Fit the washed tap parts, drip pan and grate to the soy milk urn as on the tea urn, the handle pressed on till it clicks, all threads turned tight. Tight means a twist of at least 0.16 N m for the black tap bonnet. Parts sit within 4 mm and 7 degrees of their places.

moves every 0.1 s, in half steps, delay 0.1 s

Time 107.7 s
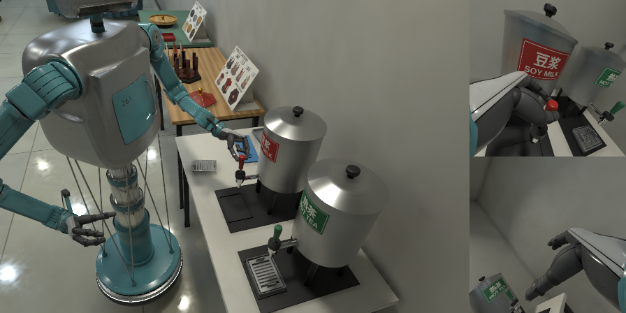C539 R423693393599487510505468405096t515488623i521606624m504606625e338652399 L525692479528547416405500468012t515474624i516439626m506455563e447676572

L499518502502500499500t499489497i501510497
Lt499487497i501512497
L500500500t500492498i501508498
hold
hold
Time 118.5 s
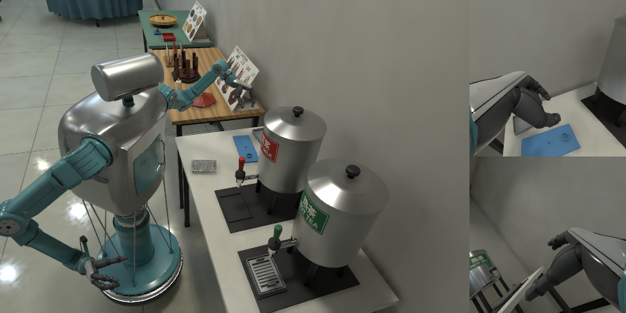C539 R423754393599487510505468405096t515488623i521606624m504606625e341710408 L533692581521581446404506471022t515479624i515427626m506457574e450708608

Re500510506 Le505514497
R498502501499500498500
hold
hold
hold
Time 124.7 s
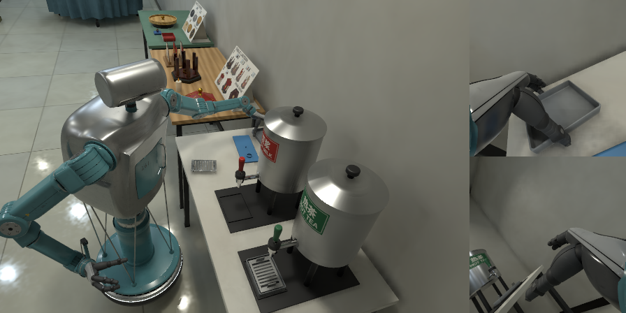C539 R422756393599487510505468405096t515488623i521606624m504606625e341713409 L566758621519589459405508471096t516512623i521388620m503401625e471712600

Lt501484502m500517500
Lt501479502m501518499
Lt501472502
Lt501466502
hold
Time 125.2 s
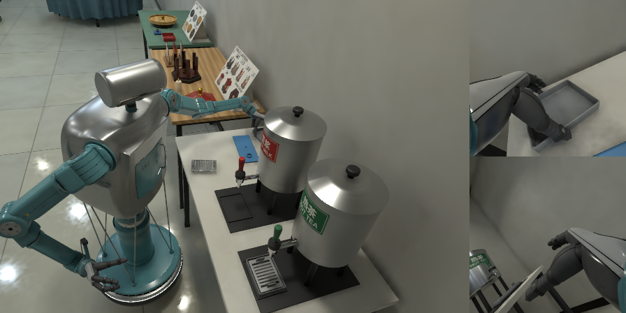C539 R422756393599487510505468405096t515488623i521606624m504606625e341713409 L566758621520589460405508471096t520507623i521388620m502400625e471712600

hold
L500488500
L499476498
L494458493
L487448483
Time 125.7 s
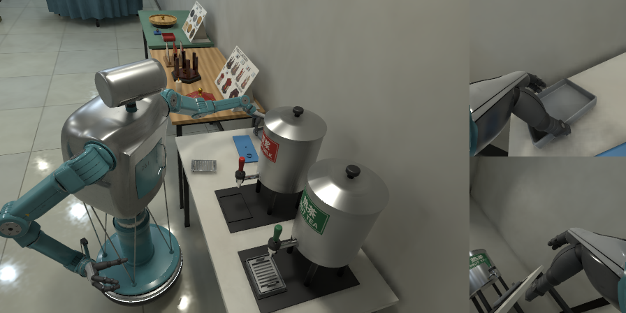C539 R422756393599487510505468405096t515488623i521606624m504606625e341713409 L566755620520589459405508471096t522502625i521388620m502395624e469711601

L471460456500502500500
L456480429
L450496414
L457496410
L480492410498502501500
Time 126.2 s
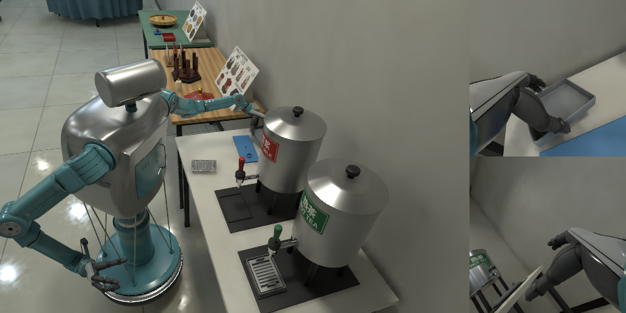C539 R422756393599487510505468405096t515488623i521606624m504606625e341713409 L556748605519590460404508472095t522501625i521388620m501394624e452718603

L501488413498504501500
L505488428
L500492446
L498496471
L499500490
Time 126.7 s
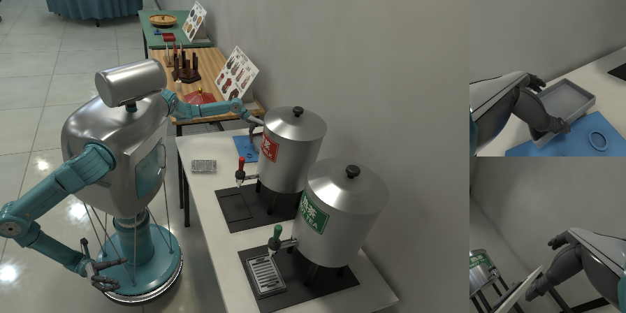C539 R422756393599487510505468405096t515488623i521606624m504606625e341713409 L555745586519589459404508473095t522501625i521388620m501394624e452721601

hold
hold
hold
R500496500 L500494500
R500484500e494488508 L500482500499500498500e498486501
R500468500e490474515 L498464501e498470501
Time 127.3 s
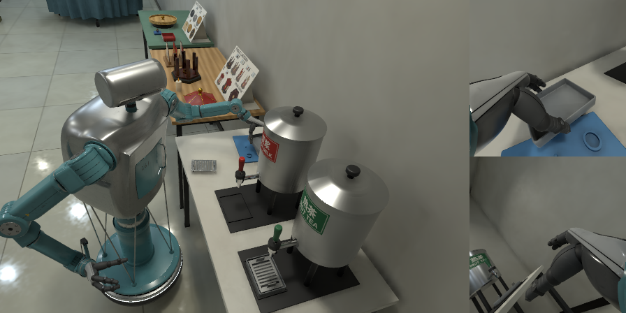C539 R423756393599487510505468405096t515488623i521606624m504606625e341712410 L555745586519589459404508473095t522501625i521388620m501394624e452720601

R500454500e486464516 L498452501e500458500
R501446502e483456515 L500444500e502454501
R500448500e485458512 L500448500e502454501
R500456500e491464511 L500456500e500458500
R500458500e492466508 L500460500e500458500
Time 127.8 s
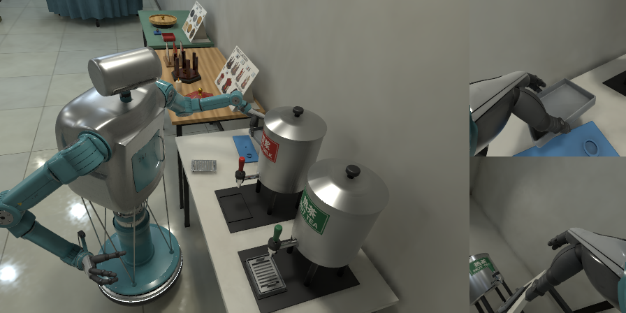C539 R423743393599487510505468405096t515488623i521606624m504606625e337701414 L555732586519589459404508473095t522501625i521388620m501394624e452708601

R500460500e492466508 L500460500e500458500
R500460500e492466510 L500460500e499460498
R498462501e493466512 L500462500e499460498
R500470500e497472513 L500470500e499460496
R500484500e501484512 Le499474496
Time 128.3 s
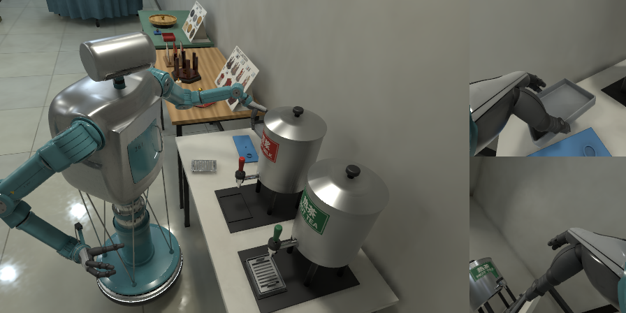C539 R423733393599487510505468405096t515488623i521606624m504606625e335692416 L555721586519589459404508473095t522501625i521388620m501394624e452697601

Re500494506
hold
hold
hold
hold
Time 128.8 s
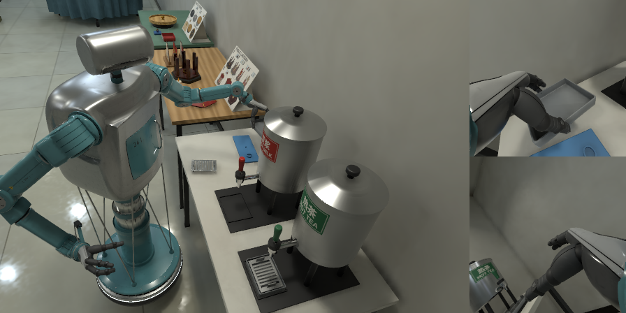C539 R423731393599487510505468405096t515488623i521606624m504606625e335692417 L555721586519589459404508473095t522501625i521388620m501394624e452696600

L494494477
L486490450
L477488423501502502500
L469488407501504502500
L462490398
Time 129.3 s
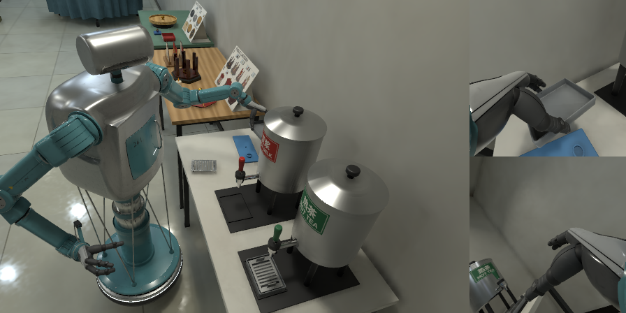C539 R423731393599487510505468405096t515488623i521606624m504606625e335692417 L551719574518589459404508474095t522501625i521388620m501394624e450699598

L458496397500504500500
L451504402500504500500
L443512406500504500500
L437520411500504500500
L432528417500506500500
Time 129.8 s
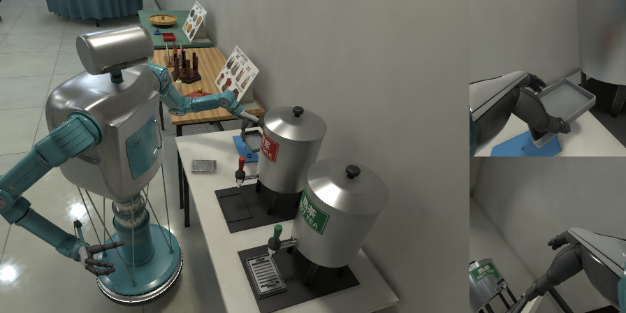C539 R423731393599487510505468405096t515488623i521606624m504606625e335692417 L538720548518590459403508477095t522501625i521388620m501394624e444708590

L432536419
L439542419499504502500
L448544415499504502500
L459546410501506502500
L472548404
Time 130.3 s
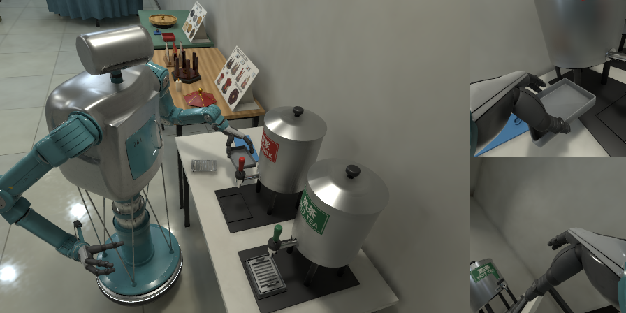C539 R423731393599487510505468405096t515488623i521606624m504606625e335692417 L524729528516590458402508480095t522501625i521388620m501394624e434714581

L484548401500504500500
L494548400
L500548401498504501500e514514438
L504544408e533506462
R500500500 L507538419500502500500e544500478
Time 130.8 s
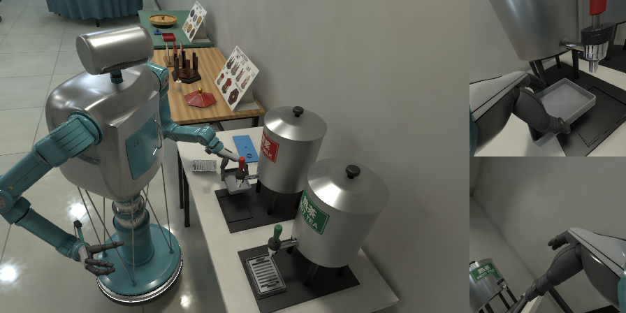C539 R423731393599487510505468405096t515488623i521606624m504606625e335692417 L519742502514590458402507483095t522501625i521388620m501394624e433720562

L507534434e546498486
L508530444e537498484
L508526454e533498483
L508522461e529496484
L504514476e519498493
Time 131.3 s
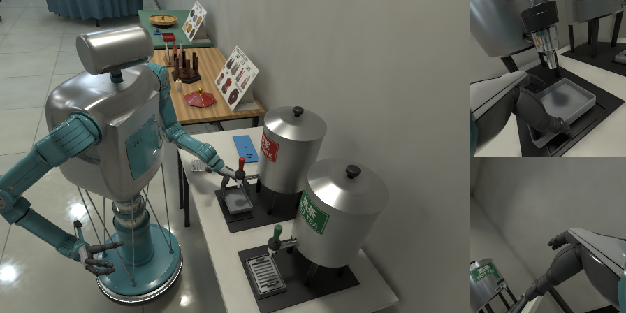C539 R423731393599487510505468405096t515488623i521606624m504606625e335692417 L521751484513590458402507484095t522501625i521388620m501394624e444720556

L502504491
hold
hold
hold
L498502501499500498500
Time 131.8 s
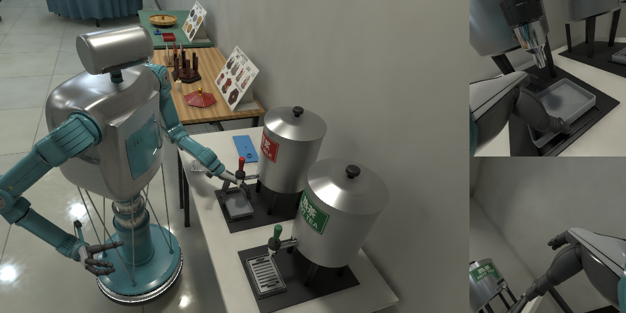C539 R423731393599487510505468405096t515488623i521606624m504606625e335692417 L522753481513590458402507484095t522501625i521388620m501394624e446720555

L496506501501502496500
L494508500500502494500
L494508500500502494500
L496508499
L498510499
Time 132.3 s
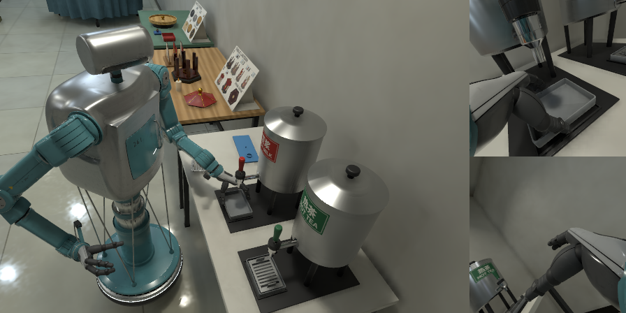C539 R423731393599487510505468405096t515488623i521606624m504606625e335692417 L521755481517589458402511485095t522501625i521388620m501394624e444720556

L498512501499500498500
L498512501
L500508500
hold
hold
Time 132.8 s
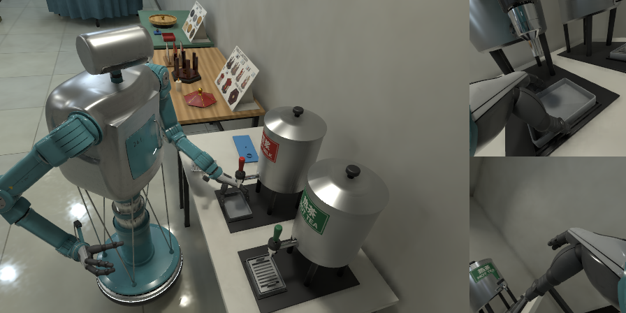C539 R423731393599487510505468405096t515488623i521606624m504606625e335692417 L521757481517589458402512485096t523501625i521388620m501394624e443720556

L500502500t498481501m502519501
Lt499494501m501507501
Lt500501500m500499500
L500502500t500501500i500498499m500499500
Lt500501500i500497498m500499500
L500500500t500502500i500497497m500498499
L500486500t498506499i500494495m500495497
L499470504t496516495i500489492m502491494
L501454520499498498500t495515494i500491494m502493496
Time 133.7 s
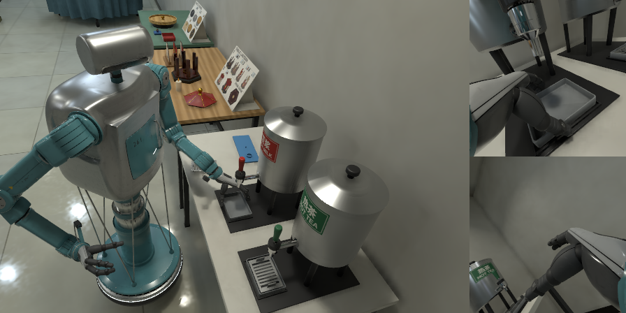C539 R423731393599487510505468405096t515488623i521606624m504606625e335692417 L521755481517589458402512485096t522508624i521382616m501388622e443720556

L501448543496496499500t495512494i500496498m502497498
L501450572488488495500i500501501e481490559
L501458595483480492500t498502499i500503503e462488573
L502466605478476489500i500504503e447484570
L504468607478474487500t499500500i500505504e441482564
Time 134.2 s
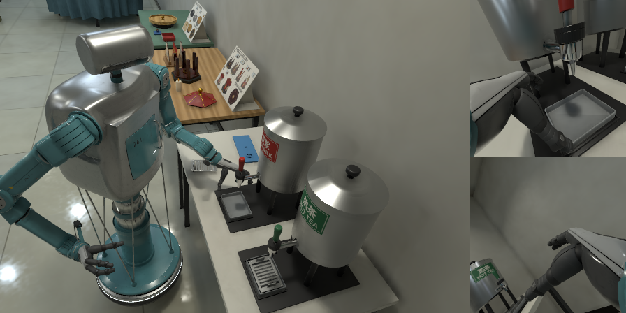C539 R423731393599487510505468405096t515488623i521606624m504606625e335692417 L521744495524585454404514476096t516522618i521377613m504383619e439719567

L510468605478472487500i500505504e442480553
L515466602476472488500i500505503
L524462595476472488500i500503502
L530460589476472488500
L537456583478470487500e481496505
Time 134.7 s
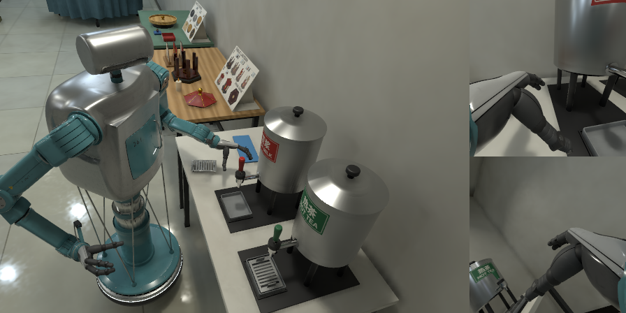C539 R423731393599487510505468405096t515488623i521606624m504606625e335692417 L526733525547569445416516448096t515522618i521384618m504383619e423713581

L540454580478470487500
L538454581476472488500
L535454584476472488500
L532452587476472488500
L528450590478472489500e504500499
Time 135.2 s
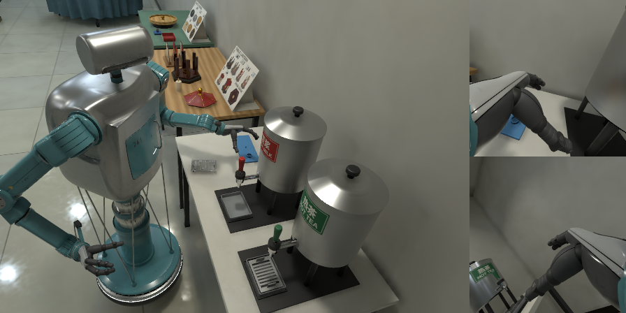C539 R423731393599487510505468405096t515488623i521606624m504606625e335692417 L537720547568550447434510425096t515522618i521384618m504383619e422713581

L526450590478472489500e507498504
L524452587480476489500
L517462570485482492500
L512472551493488496500
L507484527498494499500
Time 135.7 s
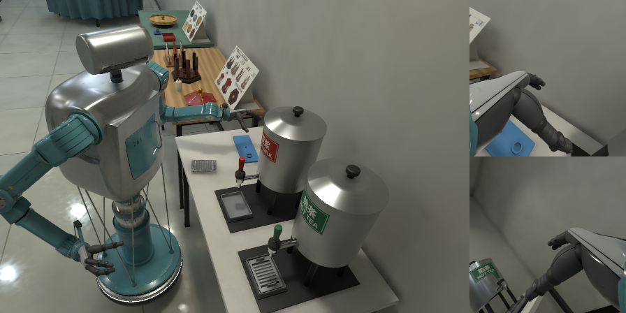C539 R423731393599487510505468405096t515488623i521606624m504606625e335692417 L543708567581536454450501413096t515522618i521384618m504383619e423712583

L503494510
hold
L500500500
hold
B498503500
B491512501
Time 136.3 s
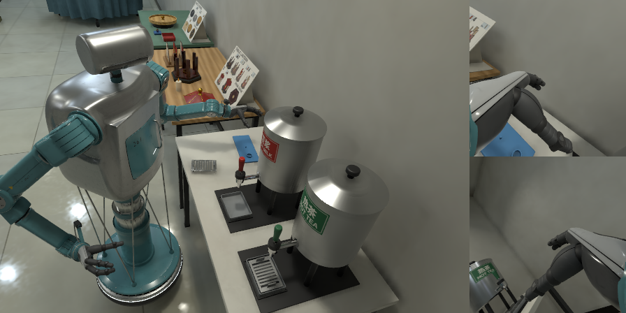C539 R423731393599487510505468405096t515488623i521606624m504606625e335692418 L544706571582535455452500412096t515522618i521384618m504383619e424712584

B481525502
B474535502
B470541502
B469542502
B471538502
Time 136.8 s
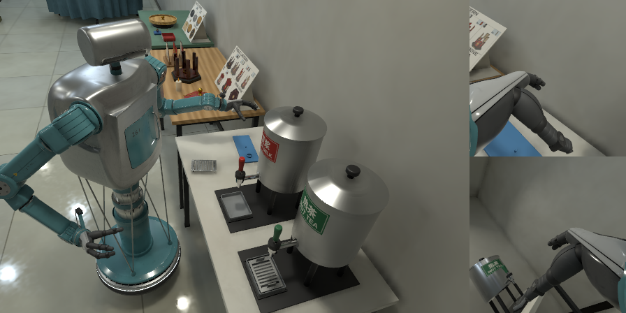C539 R417731413599487511506468405096t515488623i521606624m504606625e328692439 L537706592583535456453500412096t515522618i521384618m504383619e416712606

B478529502
B487518501
hold
hold
hold
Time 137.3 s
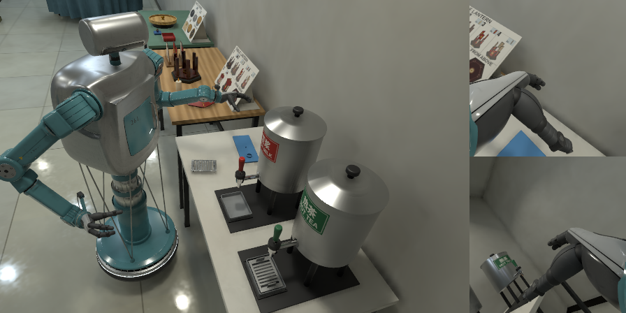C539 R413731427598487511506468405096t515488623i521606624m504606625e325692450 L532706606583535456453500412096t515522618i521384618m504383619e412712617

hold
hold
hold
hold
Ri500501500
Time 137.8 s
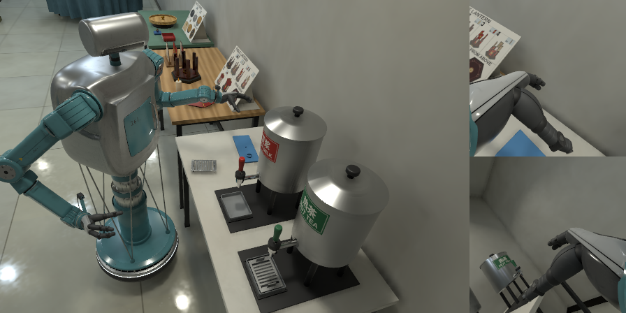C539 R413731426598487511506468405096t515488623i521606624m504606625e325692449 L532706605583535456453500412096t515522618i521384618m504383619e412712617

Rt500495498i500506497m500503498
Rt499488494i500515492m500510494
Rt499482489i500519488m500514491
Rt500481486i500519487m500520486
Rt499487489i500512488m500514489
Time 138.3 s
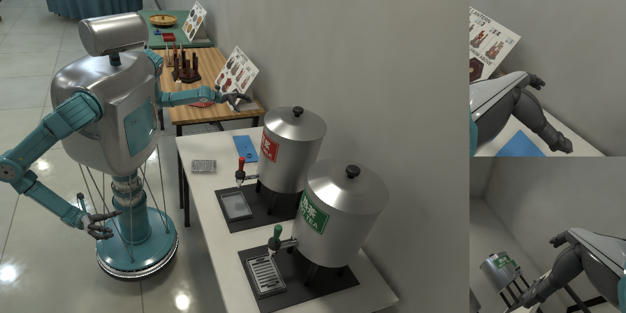C539 R413731426598487511506468405096t514477618i521618619m504615620e325692449 L532706605583535456453500412096t515522618i521384618m504383619e412712617

Rt501494493m500509492
Rm500503497
hold
R505500505t500503504i500496504m500496504
R519502518498496501500t500509508i500490508m500491508
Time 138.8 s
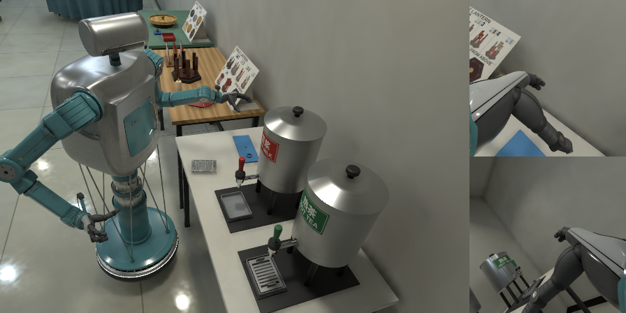C539 R413731426598487511506468405096t516464606i521629607m504630608e325692450 L532706605583535456453500412096t515522618i521384618m504383619e412712617

R537506536495488503500t500511509i500488510m500488510
R555510551491480506500t500510507i500490508m500489508
R567512563488474509500t500507505i500495504m500494504
R570514568487470512500t500502502i500497501m500498500
R570516568485468512500t500492495i500499501m500499501
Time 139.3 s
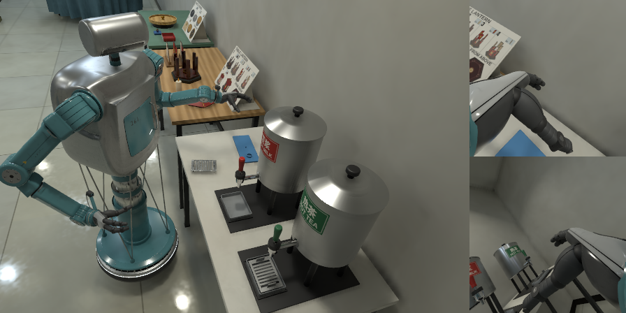C539 R426734439596493527522463410096t515478618i521616618m504616620e330697448 L532706605583535456453500412096t515522618i521384618m504383619e412712617

R568522567483468513500t500497498
R561528564483470515500t500501500
R551532565483470515500t500503501i500499500
R544530569481470515500t500503502
R544518571482470517500t500507503i500496501m500498500
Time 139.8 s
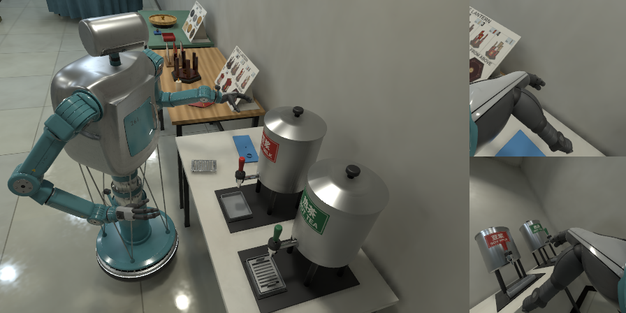C539 R441741458585509552550455426096t516476616i521615619m504615620e339703442 L532706605583535456453500412096t515522618i521384618m504383619e412712617

R547504574482470517500t500514505i500490503m500494501
R550498576482472517500t500499500i500501500m500501500
R549496574482472517500t500496498
R549492574482472519500i500506498
R550492576480472520500t500498499
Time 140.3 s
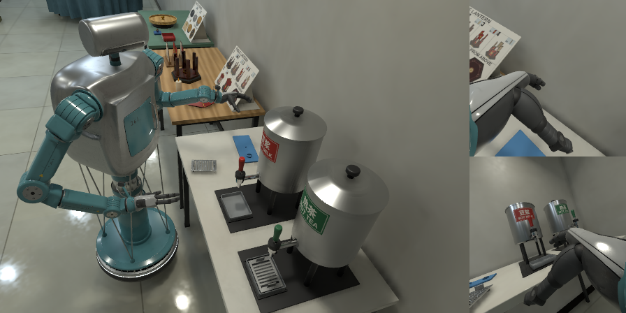C539 R454743478566531568573454450096t515480618i521614620m504615621e347706438 L532706605583535456453500412096t515522618i521384618m504383619e412712617

R550492576481474522500
R550490576483474521500
R552488577483474521500
R552490577483474521500
R552492579483476523500
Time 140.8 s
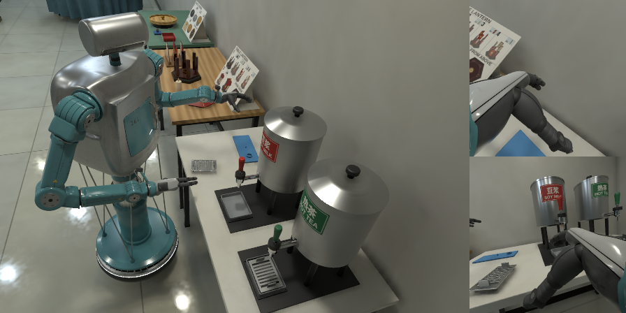C539 R466741499541553574590463476096t515479618i521615619m504616620e364713437 L532706605583535456453500412096t515522618i521384618m504383619e412712617

R554492583483476523500
R554492585483476523500
R554496585483476523500
R553500587486476525500
R547504583487480522500
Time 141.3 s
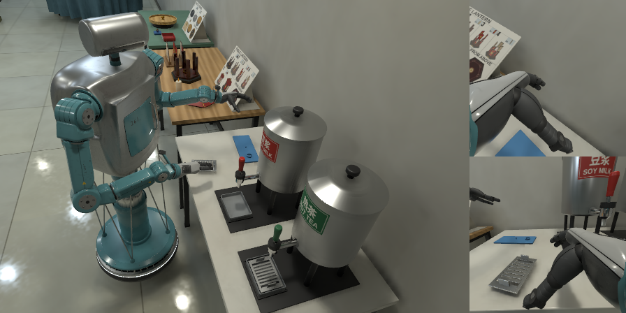C539 R478741518515568572598479499096t515479618i521615619m504616620e388717442 L532706605583535456453500412096t515522618i521384618m504383619e412712617

R533510568492486515500
R519512547494492508500
R508508523
hold
hold
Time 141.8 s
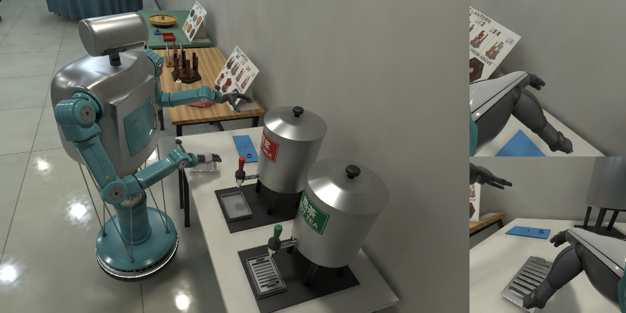C539 R485743534499574567599492511096t515479618i521615619m504616620e406717452 L532706605583535456453500412096t515522618i521384618m504383619e412712617

hold
hold
hold
R501500498501500502500
hold
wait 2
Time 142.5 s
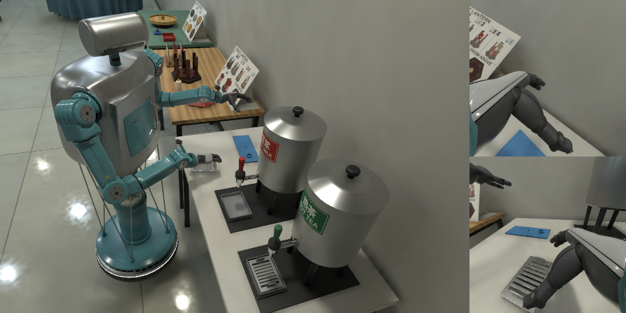C539 R485743533498574568599492511096t515479618i521615619m504616620e406717452 L532706605583535456453500412096t515522618i521384618m504383619e412712617

R497514513
R495528526
R495536535
R495536536499500498500
R496534532
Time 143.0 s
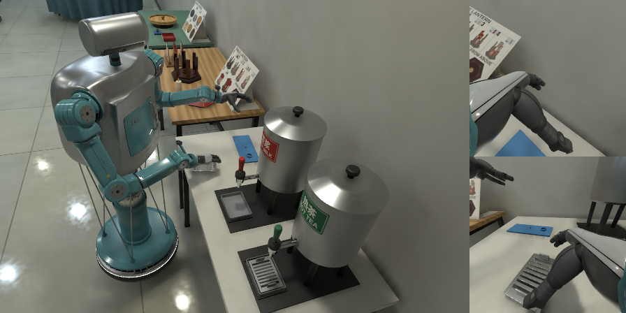C539 R484749539498574568599492511096t515479618i521615619m504616620e405718458 L532706605583535456453500412096t515522618i521384618m504383619e412712617

R497530526
R499522521
R500516515
R500508506
hold
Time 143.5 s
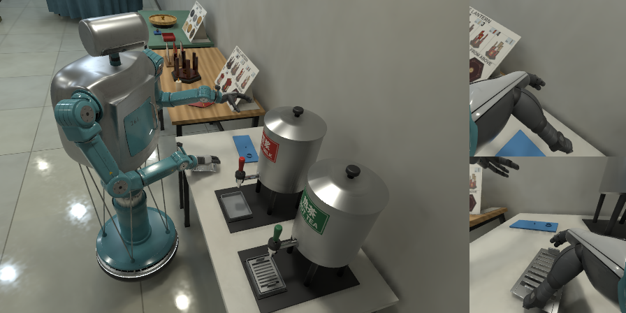C539 R484755545498574567599492511096t515479618i521615619m504616620e405718462 L532706605583535456453500412096t515522618i521384618m504383619e412712617

R500500500
hold
hold
Rt499500501m500485504
Rt500510505m500482503
Rt501512506m499483503
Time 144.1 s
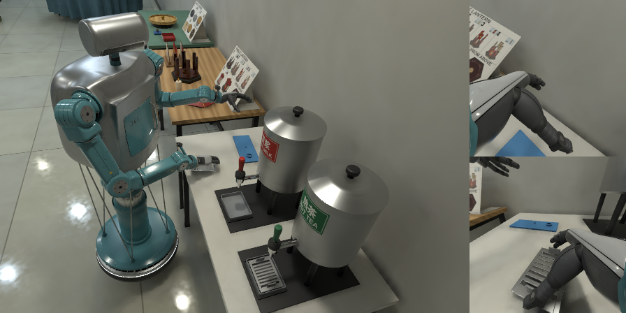C539 R484755545499574567599492511096t515479618i521615619m504607623e405718462 L532706605583535456453500412096t515522618i521384618m504383619e412712617

Rt502514505m500498503
Rt501518505m500486502
R500502500m501482501
Rt499511502m500479500
hold
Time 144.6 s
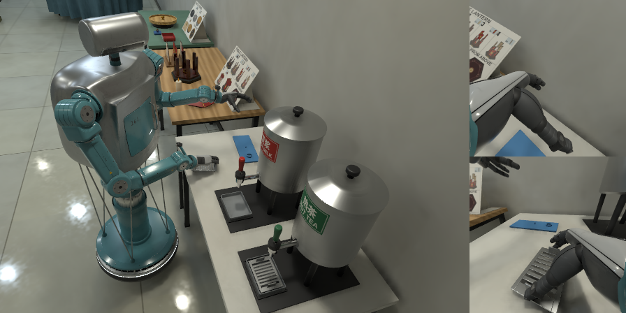C539 R484755545499574567599491511096t517487622i521615619m504605625e405718462 L532706605583535456453500412096t515522618i521384618m504383619e412712617

Rt498512502m500481500
Rm501483501
hold
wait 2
R500488500
R502474499
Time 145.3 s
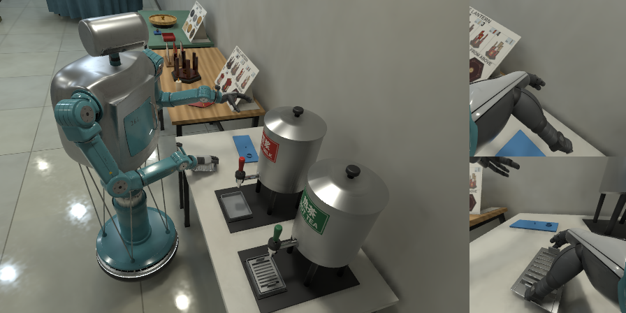C539 R484755544499574567599492511096t517487622i521615619m504605625e405718462 L532706605583535456453500412096t515522618i521384618m504383619e412712617

R506452492502502499500e505498488
R511436478500506500500e504498482
R520432453500512500500
R529434432500516500500
R534440420500518500500
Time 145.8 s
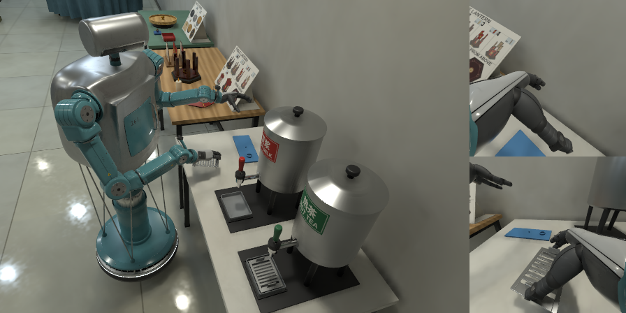C539 R488740535504574567600492503096t517488622i521615619m504605625e405718457 L532706605583535456453500412096t515522618i521384618m504383619e412712617

R536442420500520500500
R536444420500522500500e506492469
R534444420500524500500e517484456
R532436425500526500500e521484461
R530426436500526500500e523486479
